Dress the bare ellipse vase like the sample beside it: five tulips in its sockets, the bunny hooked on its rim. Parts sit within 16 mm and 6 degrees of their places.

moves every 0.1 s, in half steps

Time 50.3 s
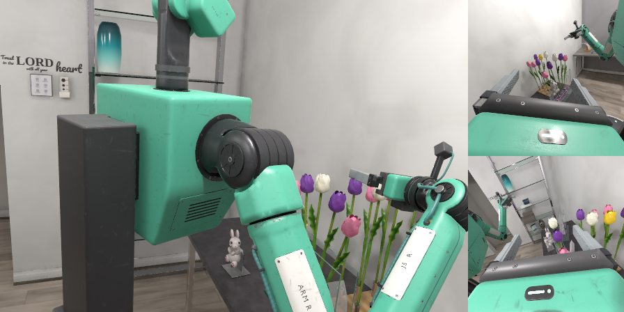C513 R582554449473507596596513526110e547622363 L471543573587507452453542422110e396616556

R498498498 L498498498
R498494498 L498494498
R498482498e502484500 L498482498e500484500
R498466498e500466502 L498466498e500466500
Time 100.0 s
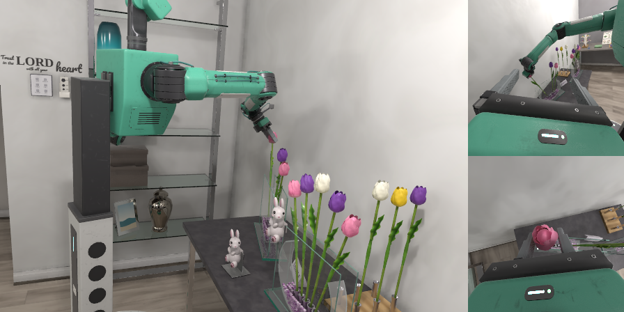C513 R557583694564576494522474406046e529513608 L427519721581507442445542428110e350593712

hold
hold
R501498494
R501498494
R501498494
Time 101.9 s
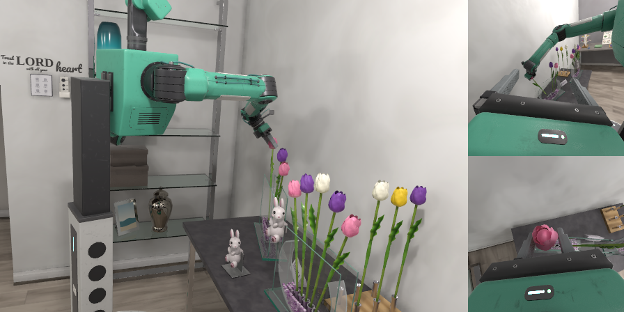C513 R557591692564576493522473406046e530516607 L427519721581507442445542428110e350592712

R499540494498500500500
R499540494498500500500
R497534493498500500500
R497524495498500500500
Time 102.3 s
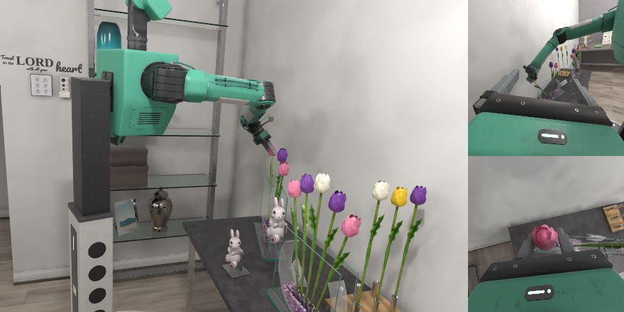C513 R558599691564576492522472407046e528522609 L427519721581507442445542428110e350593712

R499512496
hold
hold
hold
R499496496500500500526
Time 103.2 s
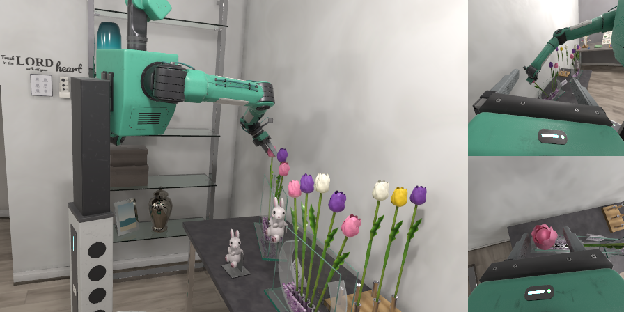C513 R558600691565576492522471407072e528523609 L427519721581507442445542428110e350593712

R501498496
hold
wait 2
R482476500
R461454502
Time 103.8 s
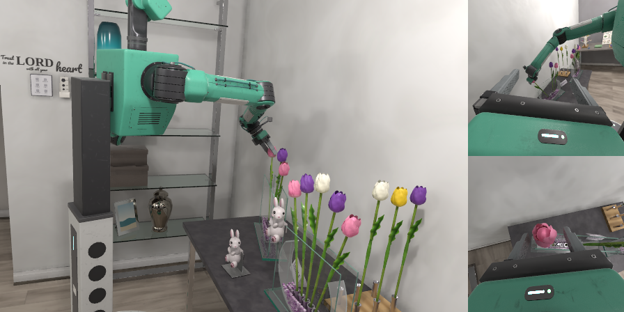C513 R555597692565576492522471407072e528522609 L427519721581507442445542428110e350593712

R445432499
R443420490500502500500
R459414461502506502500
R482422429503508503500
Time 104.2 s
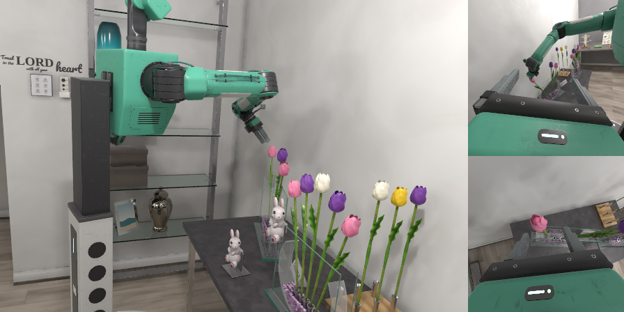C513 R545581687564576491520472406072e530512606 L427520721581507442445542428110e350593712

R512438404503508503500
R532454396501510504500
R545468395503512505500
R549476396503512505500
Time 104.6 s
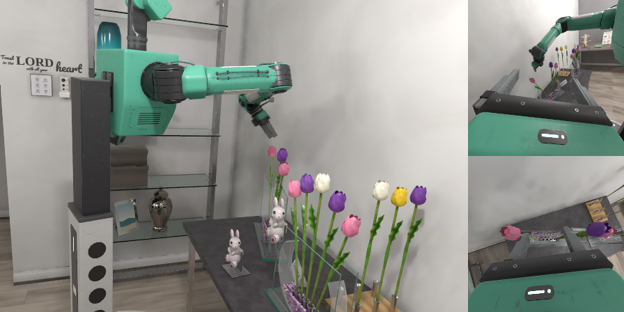C513 R553572666561578489514475404072e539504587 L427519720581507442445542428110e350593712

R551482396503512503500
R553482397503512503500
R557484396503512503500e516488403
R557486398503514505500e510488404
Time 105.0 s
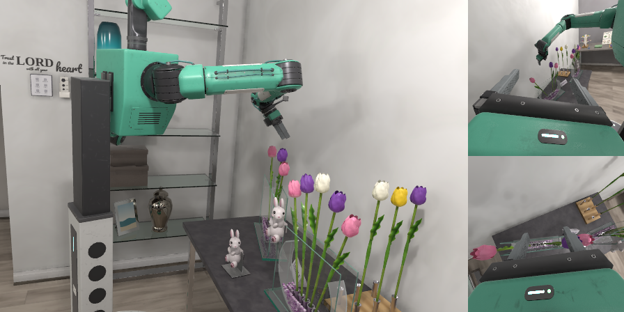C513 R565569645558580486507478403072e545502566 L427519721581507442445542428110e350592712

R557486398505514505500e506494405
R556488399505514503500
R556488399505514503500
R556490399505514503500
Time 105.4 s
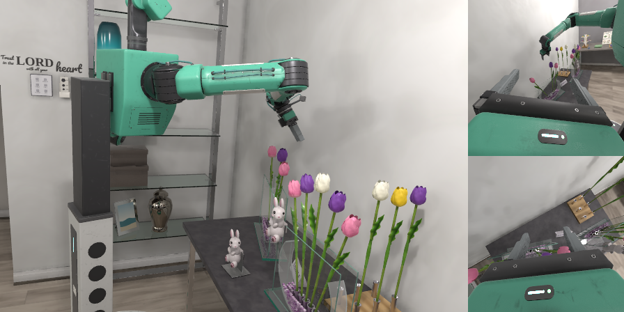C513 R578567625554582483497482402072e546501545 L427519721581507442445542428110e350593712

R558488400505514503500
R558490400505516503500e486502421
R558490402506516501500e484498431
R558490402506514501500
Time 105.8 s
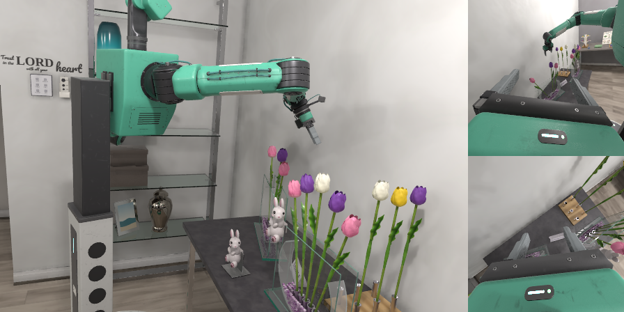C513 R591565604551584481486486402072e543502526 L427519720581507442445542428110e350592712

R557490404505514503500
R557490404505514503500
R558492402506514501500
R558492402506514501500
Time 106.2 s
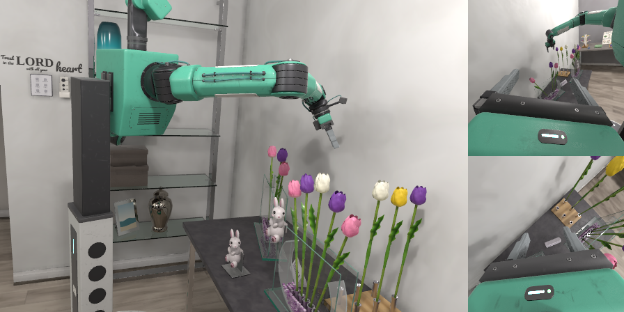C513 R604564584547586480477490403072e538504513 L427519720581507442445542428110e350592712

R558492402506514501500e482506459
R557492404506514501500e483502466
R557492404506514501500e485504472
R557494404506512499500e489506477
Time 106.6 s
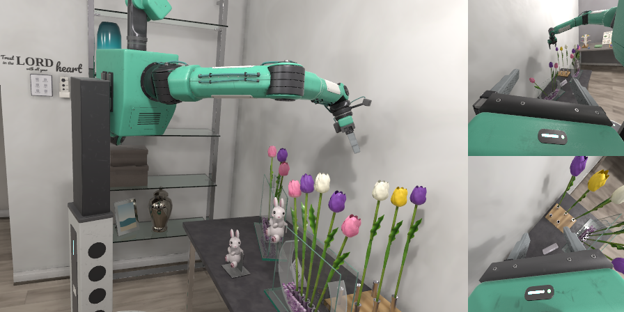C513 R618562564543588479467494406072e535506504 L427519720581507442445542428110e350593712

R557496404504512499500
R557496404504512501500
R557498404504512501500
R559500406504510499500
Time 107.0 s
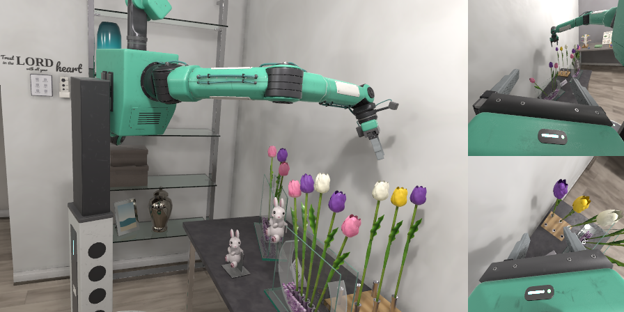C513 R631562544540589479459497409072e533507501 L427519720581508442445542428110e350592712

R558508408504508499500
R558516410504508499500
R552532427502508498500
R542548448502506498500
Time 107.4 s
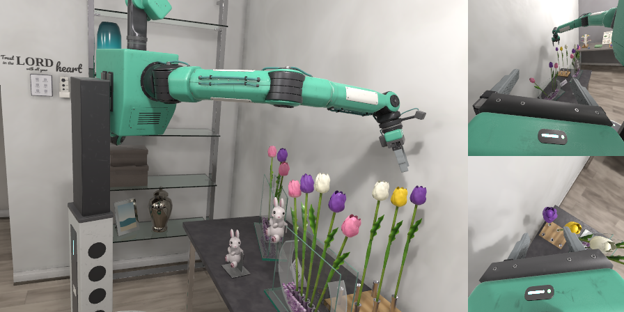C513 R644568527539590479454499411072e535510503 L427519720581508442445542428110e350592712

R531550468
R520540482500502498500e518514532
R508522491
hold
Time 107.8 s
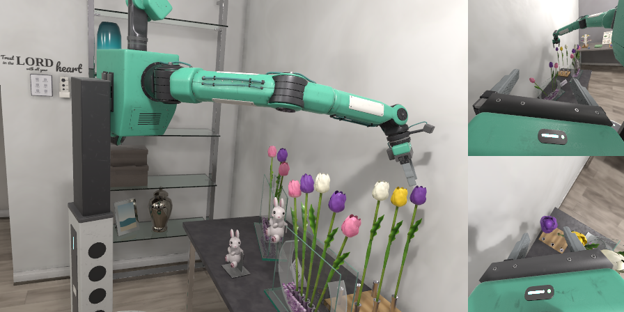C513 R649576523539590480453500412072e537513509 L427519720581508442445542428110e350593712

hold
hold
hold
hold
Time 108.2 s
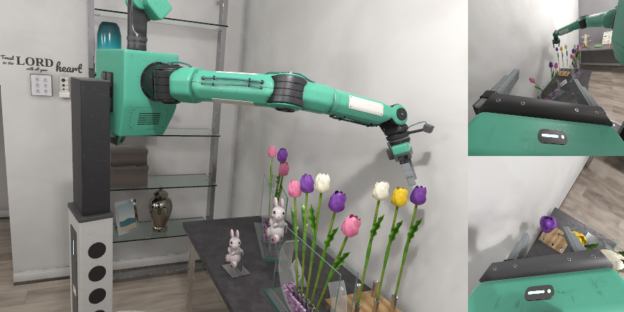C513 R648576523539590480453500412072e537513508 L427519720581508442445542428110e350593712

R497498503
R495498505
R495498505
hold
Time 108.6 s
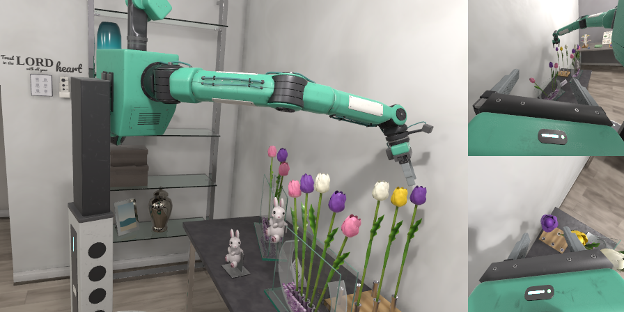C513 R648576524539590480453500412072e537513509 L427519720581508442445542428110e350593712

hold
hold
R505518495
R515540489
R521554486
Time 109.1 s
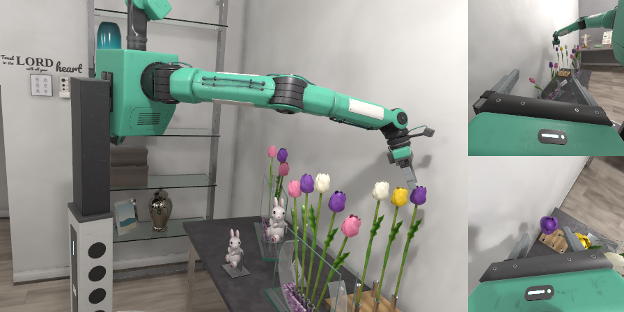C513 R650580523539590480453500412072e539515512 L427519720581508442445542428110e350593712

R522554484
R517544487
R510532490
R503514495
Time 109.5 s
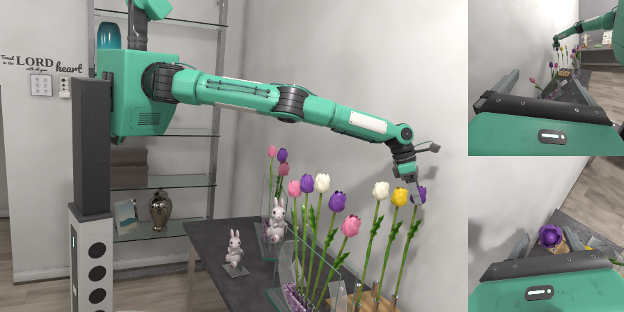C513 R655591520539590480453501412072e542522521 L428519720581508442445542428110e350593712

R497502497
hold
hold
R496496501
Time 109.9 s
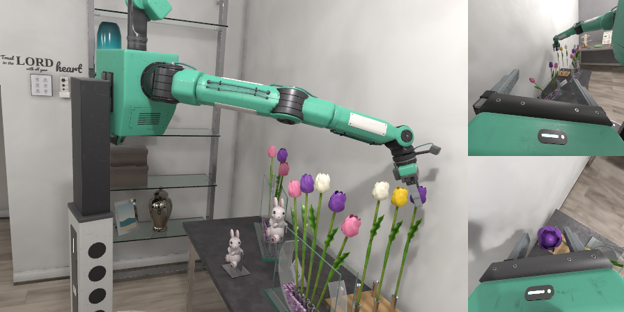C513 R655592520539590480453501412072e542523521 L427519720581508442445542428110e350593712

hold
R496496501500500500467
hold
hold
hold
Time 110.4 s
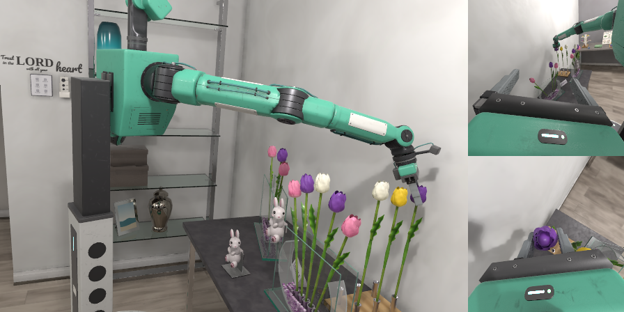C513 R655592520539590480453500412044e542523521 L427519720581508442445542428110e350593712

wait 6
R494496499
hold
hold
hold
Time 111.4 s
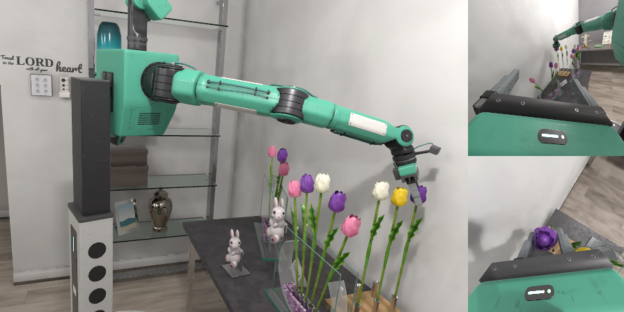C513 R655592520539590480453501412044e542523521 L427519720581508442445542428110e350593712

R496472501
R496444501
R494418499
R491402502500498500500
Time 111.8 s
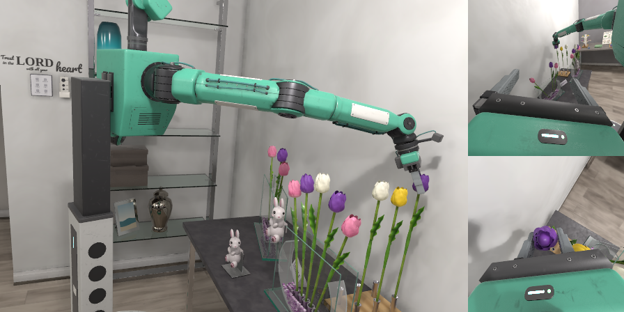C513 R655579520539590480453500412044e541518518 L427519720581508442445542428110e350593712

R483398521500488500500
R471404539500476500500
R459412557502470500500
R451420567502468502500
